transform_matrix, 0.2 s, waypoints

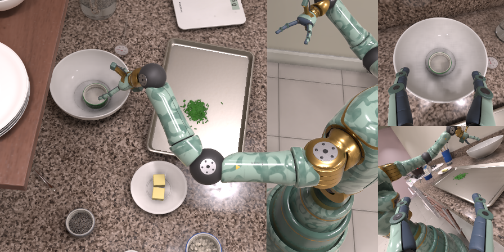R 382 -101 128, -18 98 -9, 91 13 -39, 83, tips 0 -50 96, 0 49 97. L 564 405 131, 63 28 -72, 41 -91 0, 83, tips 0 50 96, 0 -50 97. Camera -59 804 1337, 30 -35 -89, -64 -76 9
right matrix: 0.368 0.912 -0.184 0.382 0.158 0.133 0.978 -0.101 0.916 -0.389 -0.095 0.128; gripper: 0.083; thumb: 0.000 -0.050 0.096; index: 0.000 0.049 0.097
left matrix: 0.655 0.411 0.634 0.564 0.299 -0.912 0.283 0.405 0.694 0.004 -0.720 0.131; gripper: 0.083; thumb: 0.000 0.050 0.096; index: 0.000 -0.050 0.097

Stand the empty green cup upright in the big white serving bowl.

right matrix: 0.367 0.912 -0.183 0.382 0.157 0.134 0.978 -0.101 0.917 -0.388 -0.095 0.128
left matrix: 0.656 0.411 0.633 0.542 0.299 -0.912 0.282 0.396 0.692 0.004 -0.721 0.162
